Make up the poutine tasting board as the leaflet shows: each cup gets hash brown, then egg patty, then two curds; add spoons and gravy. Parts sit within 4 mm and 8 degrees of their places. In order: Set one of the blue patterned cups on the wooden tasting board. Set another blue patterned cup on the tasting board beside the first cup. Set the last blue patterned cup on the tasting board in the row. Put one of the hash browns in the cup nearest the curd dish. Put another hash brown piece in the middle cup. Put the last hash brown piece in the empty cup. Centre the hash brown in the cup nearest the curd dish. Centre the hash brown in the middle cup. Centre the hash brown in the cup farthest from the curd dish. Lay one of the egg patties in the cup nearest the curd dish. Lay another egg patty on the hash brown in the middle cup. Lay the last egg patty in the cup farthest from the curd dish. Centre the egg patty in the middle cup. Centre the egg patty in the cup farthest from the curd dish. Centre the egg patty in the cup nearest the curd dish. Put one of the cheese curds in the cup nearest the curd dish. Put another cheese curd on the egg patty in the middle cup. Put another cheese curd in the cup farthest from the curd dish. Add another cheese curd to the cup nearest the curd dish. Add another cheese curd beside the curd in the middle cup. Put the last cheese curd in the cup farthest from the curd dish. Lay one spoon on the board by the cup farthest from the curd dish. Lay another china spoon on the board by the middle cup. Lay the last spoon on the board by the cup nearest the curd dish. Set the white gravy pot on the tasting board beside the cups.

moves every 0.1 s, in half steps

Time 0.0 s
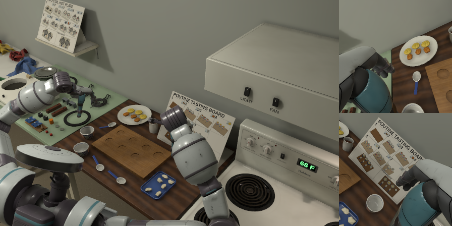C535 R510732524500600500542500591119t521486652i530630654m506630655e544745419 L381752625500600500458500409119t522514652i530370654m506370654e270752585

hold
R500496500 L500496500
R499486498e504500513 L500486500e510508507
R499474498e506496519 L499472498e518510511
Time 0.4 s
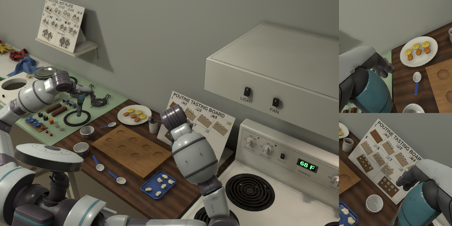C535 R510729523500600501542499591119t521486652i530630654m506630655e544745421 L381749625500600501458501409119t522514652i530370654m506370654e271753586

R500464500e504484520 L499462498e519498509
R499454498500500500500e503478524 L500456500e521490508
R499444498e502472529 L500444500e526482509
R500454500e502472520 L501452498e518478505
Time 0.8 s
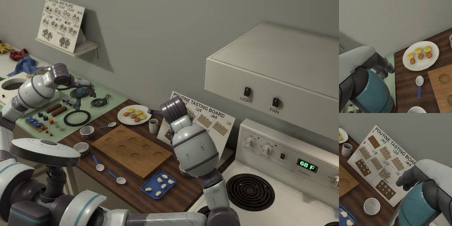C535 R509719523500600501542499591119t521486652i530630654m506630655e545741425 L381738624500600501458501409119t522514652i530370654m506370654e276751588

R500458500e500470515 L500458500e513474502
R498460501e500472513 L500462500e511476501
R498464501e500476513 L500466500502500499500e508480500
R501468502e500476508 L500466500e508478500
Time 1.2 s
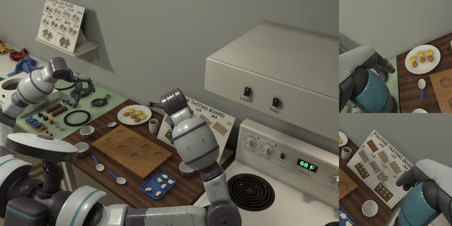C535 R509711523500600501542499591119t521486652i530630654m506630655e545735429 L381730624500600501458501409119t522514652i530370654m506370654e278746588

R500462500e500470508 L500462500e511474501
R499460498e498470507 L500462500e510472499
R500460500e498470509 L500460500e513472500
R500460500e499470511 L500458500e513470500
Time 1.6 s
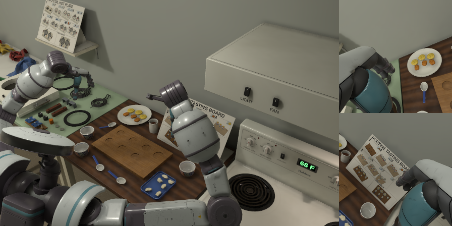C535 R509702523500600501542499591119t521486652i530630654m506630655e544728430 L381722624500600501458501409119t522514652i530370654m506370654e281740588

R500460500e498468507 L500458500e510468499
R500462500e497468505 L500462500e508468498
R500458500e498468509 L500460500e512470499
R501456502e498464509 L500456500e515468500
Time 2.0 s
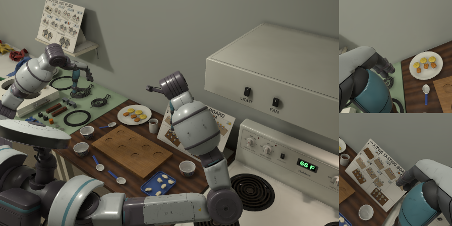C535 R509693523500600501542499591119t521486652i530630654m506630655e544721432 L381712624500600501458501409119t522514652i530370654m506370654e283733588

R501462502e498468507 L500464500e512474499
R501470502e497474505 L501472502e512480497
R501478502e497476497 L501478502498500501500e509482495
R501490502e498488499 L502492501e512494499
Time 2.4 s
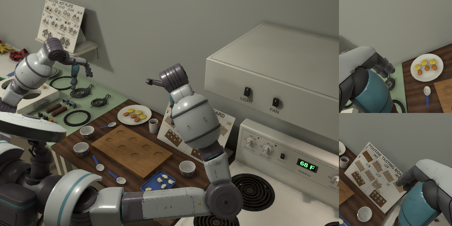C535 R509687523500600501542499591119t521486652i530630654m506630655e543715433 L381707625500600500458501409119t522514652i530370654m506370654e285728587

R501500502e500502506 L502504501e511508501
Le507508502
R501498502
hold
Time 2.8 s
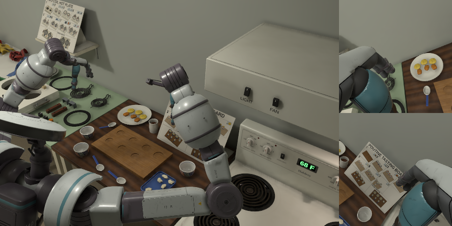C535 R510688524500600500542499591119t521486652i530630654m506630655e543715434 L381708625500600500458500409119t522514652i530370654m506370654e286730587

hold
hold
L500498500i501500500
Li502500500m501500500
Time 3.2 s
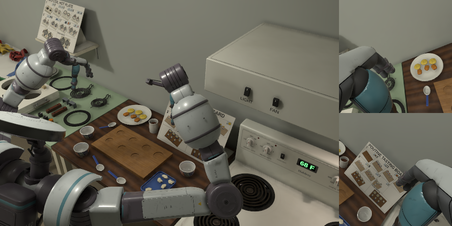C535 R510688524500600501542499591119t521486652i530630654m506630655e543715434 L381707625500600500458500409119t522514652i530371654m506370654e286730587

Li503500500m503500500
hold
hold
Li501500500
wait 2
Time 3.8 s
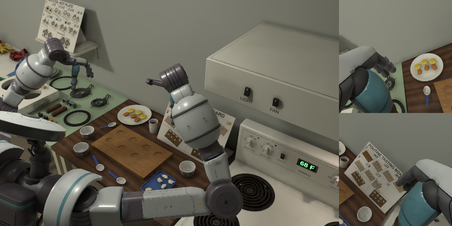C535 R510687524500600501542499591119t521486652i530630654m506630655e543715434 L381707625500600500458500409119t522514652i533371654m509370654e286730587

R508506485500506500500e499494469 L498516492500506500500t500497501i500506501m500503500e479498492
R517516466500512500500e500498442 L495536483500514500500t500494501i500508501m500507500e451496481
R528526440500518500500e497506411 L491562467500524500500t500491501m500510500e428508469
R537536420500524500500 L489582455500534500500t500496501i500505500m500505500e422532462
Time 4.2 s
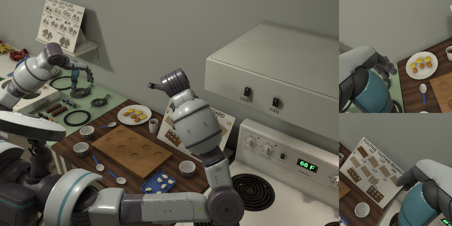C535 R513691517500600500549500587119t521486652i530630654m506630655e543715423 L381715622499600501449500414110t522508653i533378655m509376654e277730584

R546542407500530500500 L487600450499540498500t500496500m500504500
R548548407500532500500 L487612450498544499500t500496501
R548546407500532500500 L487614448498546499500t500484502i500506501m500507500
R548546407498532501500 L487616448498546499500t499500500i500499500m500501500
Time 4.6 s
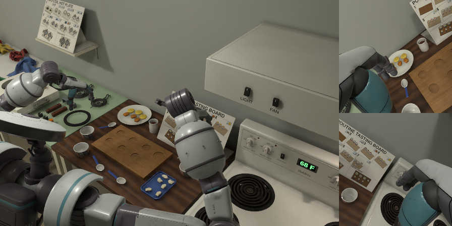C535 R522700500501600501565499576119t521486652i530630654m506630655e537716392 L379734612499600501428500431102t522503654i533381655m509380654e262741574

R547546405498532501500 L486616446498544499500t500496500i500503500m500503500
R547546405500532500500e427484363 L486616446498544499500t500507498i500497499m500498500e436524444
R547546405500532500500 L487618448498546499500
R550546406500532500500 L487616450498544501500
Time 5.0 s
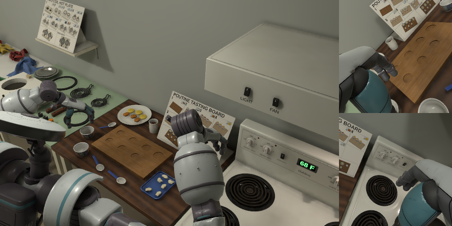C535 R534711477500600500583500555119t521486652i530630654m506630655e522713363 L376762599500600501408500462099t521502653i533382655m509382654e249747562

R550548408499530498500 L488608451498540501500
R548546409499530498500e418494411 L490596457499536498500
R545544412499530498500e427502428 L492570467499528498500
R543540419499528498500 L494546479498518501500
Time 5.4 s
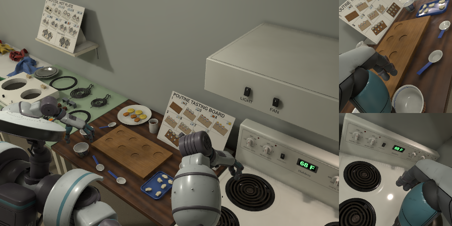C535 R544722458500600500594500535119t521486652i530630654m506630655e504711343 L374782590500600501401500487102t521503653i533381654m509381654e243750555

R532530439500522500500 L499522490
R522520460500514500500
R511510482 L501500502500500500500
R505504494498502499500
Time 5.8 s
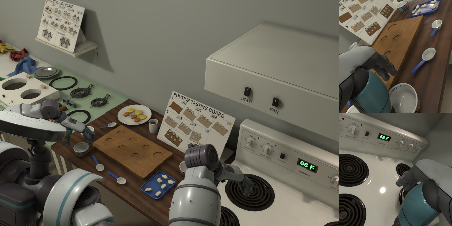C535 R549727448500600501597500524119t521486652i530630654m506630655e496711336 L374785589500600500400500491102t521503653i533381654m509381654e242751555

R500500500
hold
L500504500
L501518502
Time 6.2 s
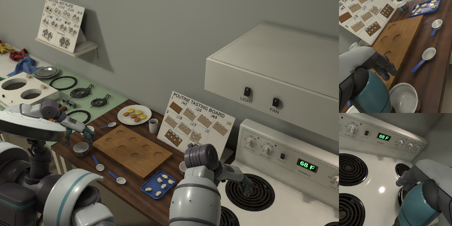C535 R549727448500600500597500524119t521486652i530630654m506630655e496710336 L374785589500600500400500491102t521503653i533381654m509381654e242751555

L504532505
L504538505
L501538504
L501532502
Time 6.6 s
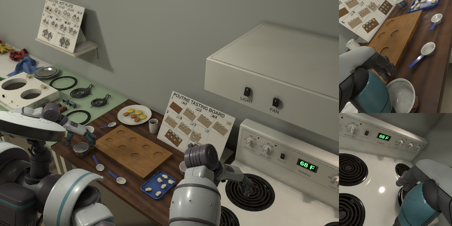C535 R549727448500600500597500524119t521486652i530630654m506630655e496710336 L374792590500600500400500491102t521504653i533381654m509381654e243753554

L500524500
L500512500
L500504500
hold
hold
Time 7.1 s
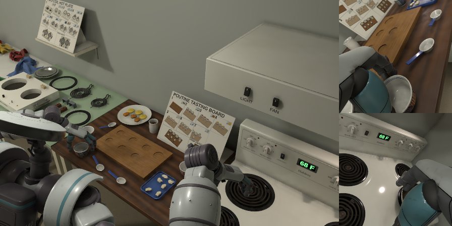C535 R549727448500600500597500524119t521486652i530630654m506630655e496710336 L374796590500600500400500491102t521503653i533381654m509381654e243754553

Lt500497500i500503500m500502500
Lt500494500i500506500m500505500
Lt500494500i500506500
Lt500494500i500506500m500505500
Lt500494500i500506500m500505500
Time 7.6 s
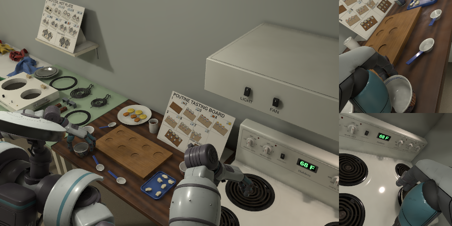C535 R549727448500600500597500524119t521486652i530630654m506630655e496710336 L374796590500600500400500491088t522496653i533389654m509387654e242754553

Lt500494500i500506500m500505500
Lt500494500i500506500m500505500
Lt500495500i500506500m500505500
Lt499500500i500506500m500505500
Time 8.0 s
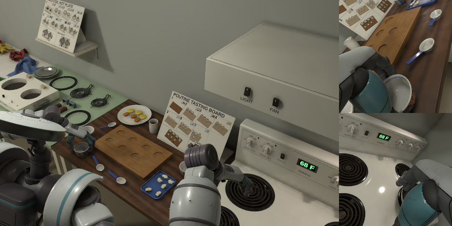C535 R549727448500600500597500524119t521486652i530630654m506630655e496710336 L374796590500600500400500491077t522491653i533395654m509392654e242754553

Li500501500m500505500
Lm500505500
Lm500505500
Lt500498500i500501500m501500500
Lt501493500i500503500m500501499
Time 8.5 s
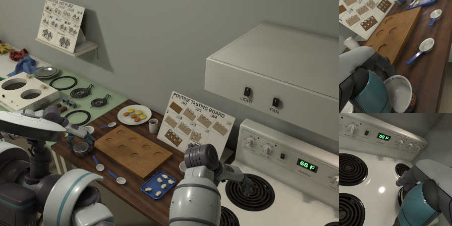C535 R549727448500600500597500524119t521486652i530630654m506630655e496710336 L374796590500600500400500491075t521493653i533396654m509397655e243754553

Lt501488500i500505500m500503499
Lt501486500i500506500m500506499
Lt500488500
Lt500487500i500508500m500507499
hold
L500496500
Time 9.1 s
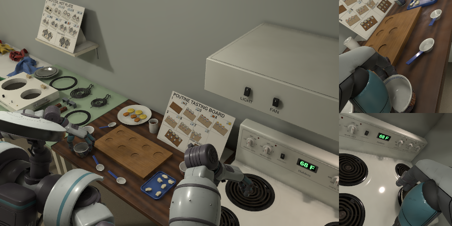C535 R549727448500600500597500524119t521486652i530630654m506630655e496710336 L374796590500600500400500491072t521490653i534398655m509397654e243754553

L500492500
L500488500
L500484500
L503468503
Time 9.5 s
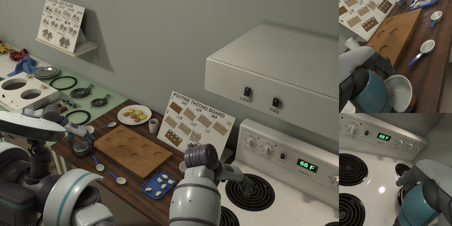C535 R549727448500600500597500524119t521486652i530630654m506630655e496710336 L374793590500600500400500491072t521490653i534398655m509398654e243754554

L510454507e513492517
L533454526e540506536
L555462546
L579480563498502501500
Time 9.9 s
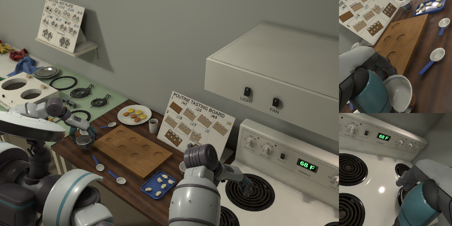C535 R549726448500600500597500524119t521486652i530630654m506630655e496710336 L380784596500600500400500491072t521490653i534398655m509398654e251756561

L592494573
L598502578
L598502578
L597500576e609514552
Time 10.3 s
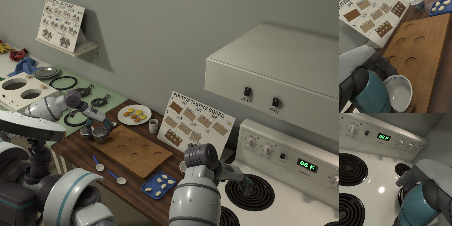C535 R549727448500600499597500524119t521486652i530630654m506630655e496710336 L400784612500600499400499492072t521490653i534398655m509398654e275764574

L595500575e605504545
L587502570e598502536
L576502561t502487500i499507500e587500529
L555502546e562498519
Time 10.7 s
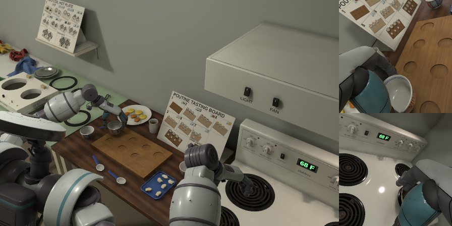C535 R549727448500600499597500524119t521486652i530630654m506630655e496710336 L419784627499600498400499492072t521490653i534398655m509398654e296764583

L536500529
L517500514
hold
hold
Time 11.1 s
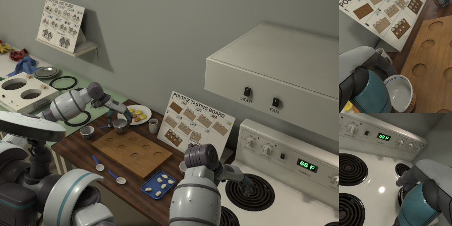C535 R549727448500600500597500524119t521486652i530630654m506630655e496710336 L424784631500600499400500492072t522490653i534398655m509398654e302764585

hold
L497512503
R500500500 L495524506502500499500
L497528503
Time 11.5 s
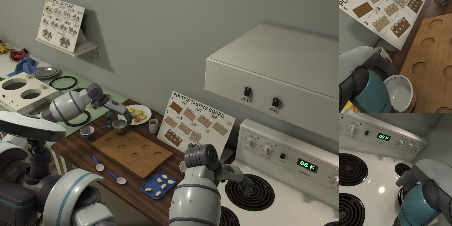C535 R549727448500600500597500524119t521486652i530630654m506630655e496710336 L423787632500600500400500492072t522490653i534398655m509398654e301765584

L497522503
L499518502
L498514501
L500508500
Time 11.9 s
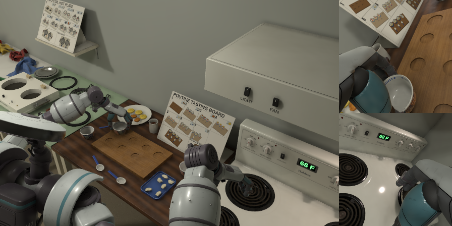C535 R549726448500600500597500524119t521486652i530630654m506630655e496710336 L423790632500600500400500492071t522490653i534398655m509398654e301767583

hold
L498504501t499488499m500505500
hold
L501500502
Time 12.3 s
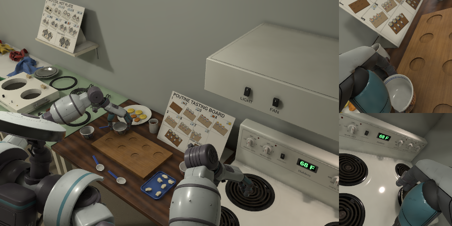C535 R549727448500600500597500524119t521486652i530630654m506630655e496710336 L423791632500600501400500492071t522489653i534397655m509398654e301767583

hold
hold
hold
L500500500
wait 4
Lt500495500i500503500m500503500
Lt500501500i500499500m500500501
Lm500499500
Li500499500
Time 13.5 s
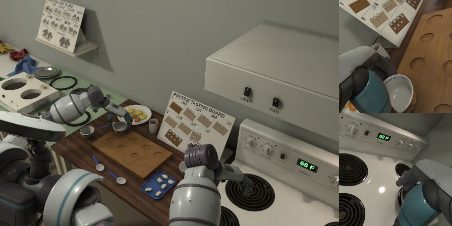C535 R549727448500600500597500524119t521486652i530630654m506630655e496710336 L423791632500600501400500492074t522491653i534396655m509397655e301767583

Lt500501500i500499500m500499499
Li500498500m500498500
Lt500505500i500494500m500494500
Lt500509500i500491500m500490500
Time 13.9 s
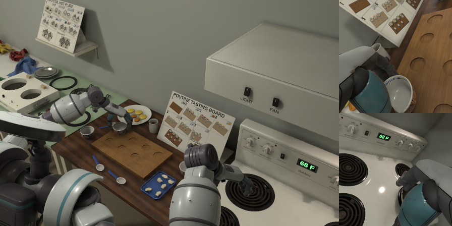C535 R549727448500600500597500524119t521486652i530630654m506630655e496710336 L423791632500600501400500492081t521494653i534392655m509393655e301767583

Lt500507500
Lt500503500
Lt500499500
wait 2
L498500501
L498486501
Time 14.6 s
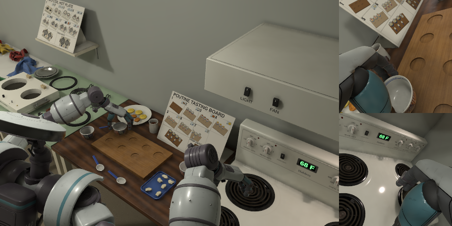C535 R549727448500600500597500524119t521486652i530630654m506630655e496710336 L423791632500600501400500492091t521498653i534386655m509386654e301767583

L498468501
L496450499
L489438499
L470444496
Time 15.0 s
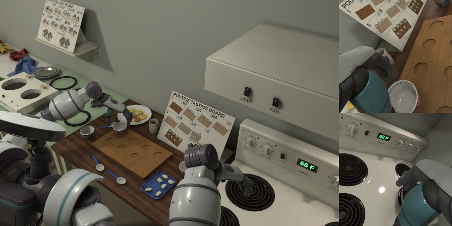C535 R549727448500600500597500524119t521486652i530630654m506630655e496710336 L422781632500600501400500492091t521498653i534386655m509386654e301763585

L440466495
L413494494
L392514494
L383524492e395496460
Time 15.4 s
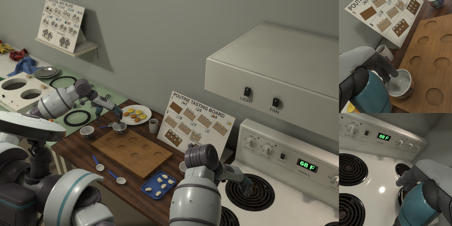C535 R549727448500600500597500524119t521486652i530630654m506630655e496710336 L408777631500600501400500492091t521498653i534386655m509386654e286762580

L383528492e393492454
L392526494498498501500e403490453
L402524493
L424518495498500501500
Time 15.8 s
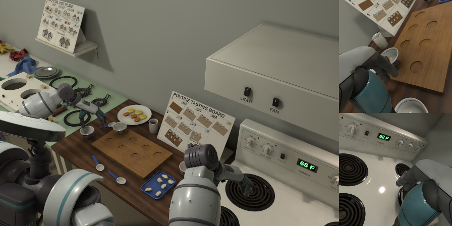C535 R549726448500600500597500524119t521486652i530630654m506630655e496711336 L382783629500600501400501491091t521498653i534386655m509386654e265760570

L447512497
L472508498
hold
hold
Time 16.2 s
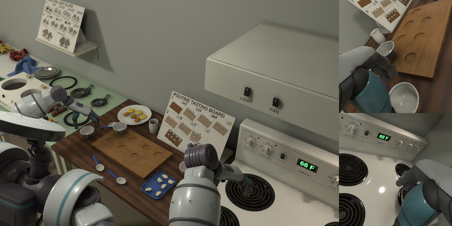C535 R549726448500600500597500524119t521486652i530630654m506630655e496710336 L374785628501600500400501491091t521498653i534386655m509386654e259759567

hold
L500502500
L500516500t500504500i499496500m500496500
L501532502t500505500i499494500m500494500
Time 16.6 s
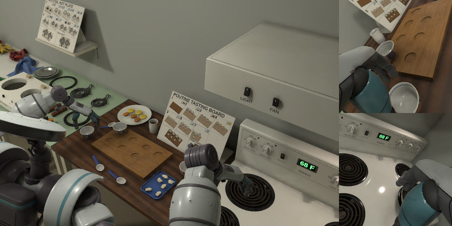C535 R549726448500600500597500524119t521486652i530630654m506630655e496710336 L375786628500600500400500491092t521499653i534386655m509386654e259759567

L501538502t500505500m500495500
L500534500
L500528500
L500522500
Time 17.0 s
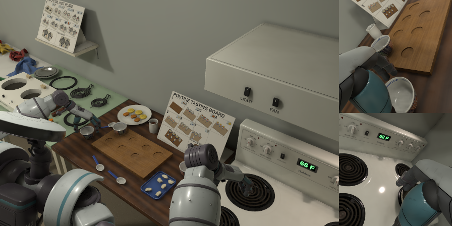C535 R549727448500600500597500524119t521486652i530630654m506630655e496710336 L375794628500600500400500491102t521504653i533380655m509381654e259762565

L500514500
hold
L500500500
hold
Lt500498500m500502500
Lt500494500i500503500m500505500
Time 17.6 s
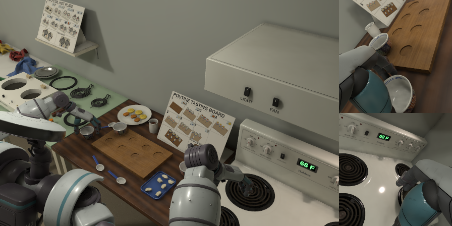C535 R549727448500600500597500524119t521486652i530630654m506630655e496710336 L375795628500600500400500491102t521503653i533380655m509381654e259762565

hold
Lt500495500i500503500m500505500
Lt500495500i500503500m500505500
Lt500495500i500503500m500505500
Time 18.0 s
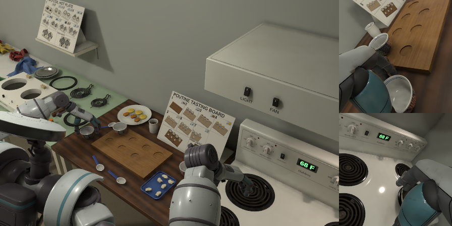C535 R549727448500600500597500524119t521486652i530630654m506630655e496710336 L375795628500600500400500491090t521497653i533384655m509387654e259762565

Lt500495500i500503500m500505500
Lt500495500i501503500m500505500
Lt500496500i501503500m500505500
Lt500501500i500503500m500505500
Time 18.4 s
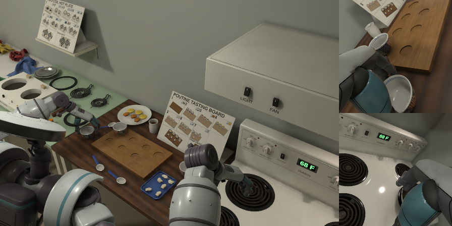C535 R549727448500600500597500524119t521486652i530630654m506630655e496710336 L375795628500600500400500491080t521491653i534388655m509393654e259762565

Lt500501500i500503500m500505500
Li500503500m500505500
Li500504500m500499500
hold
Li500504500m500498500
Li500504500
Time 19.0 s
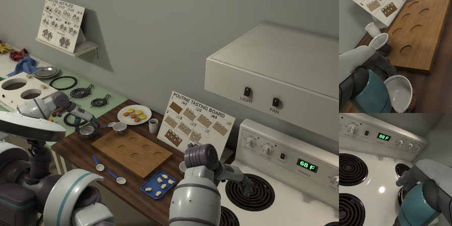C535 R549726448500600500597500524119t521486652i530630654m506630655e496710336 L375795628500600500400500491077t521493653i534394655m509395655e259762565

Li500504500
Li500504500
Li500504500
Lt500499500i500500499
Lt500494500i500501499m500503499
Lt500489500i500503500m500505499
Lt500487500i499505500m500506499
Li499506500
Lt501488500i499508500m500507500
L500496500
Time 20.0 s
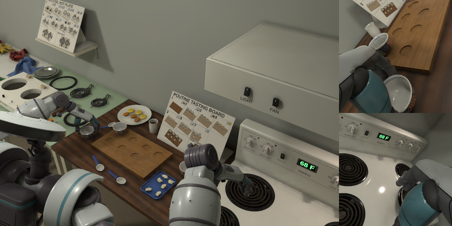C535 R549727448500600500597500524119t521486652i530630654m506630655e496710336 L375795628500600500400500491072t521490653i534398655m509397654e259762565

L500494500
L500488500m500506499
L500482500
L500464500
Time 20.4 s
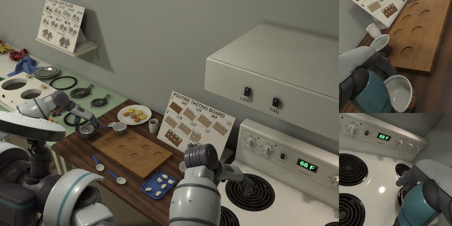C535 R549726448500600500597500524119t521486652i530630654m506630655e496710336 L375793628500600500400500491071t521490653i534398655m509398655e259761566

L506446498
L528434496
L557434490e544486535
L592452481e567496545
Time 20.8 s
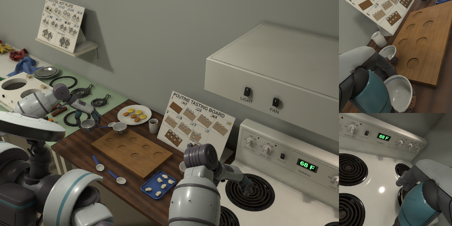C535 R549726448500600500597500524119t521486652i530630654m506630655e496710336 L380781627500600500400500491071t522490653i534399655m509398655e264759570

L618468476e589508549
L631482472e601514548
L632482474e604510543
L630484473e607506540
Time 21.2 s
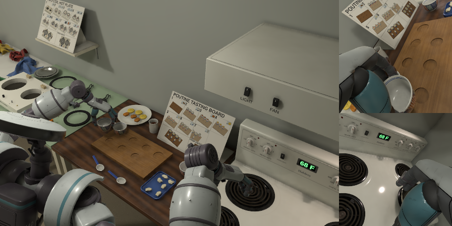C535 R549727448500600499597500524119t521486652i530630654m506630655e496710336 L407775622500600500400500491071t522490653i534399655m509398655e285761580

L629484471
L627486471
L620494476
L594520481
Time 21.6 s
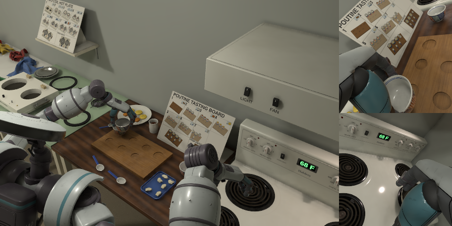C535 R549727448500600499597500524119t521486652i530630654m506630655e496710336 L434773617500600500400499491071t522490653i534399655m509398655e308761587

L567546487
L533554492
L510546497
L498526501
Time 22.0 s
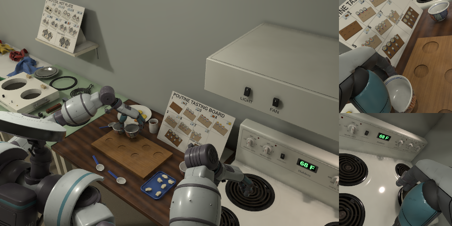C535 R549727448500600500597500524119t521486652i530630654m506630655e496710336 L443782615500600500400500491071t522490653i534399655m509398655e315766586

hold
hold
L500500500
L500502500
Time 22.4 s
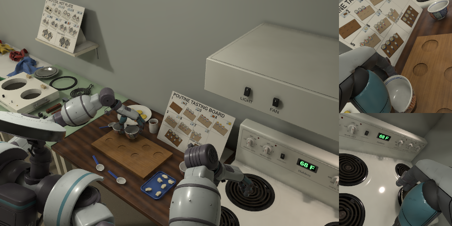C535 R549727448500600500597500524119t521486652i530630654m506630655e496710336 L443784615500600500400500491071t522490653i534399655m509398655e315767586

L501514502e498498501
L501524502
L501526502
L500524500
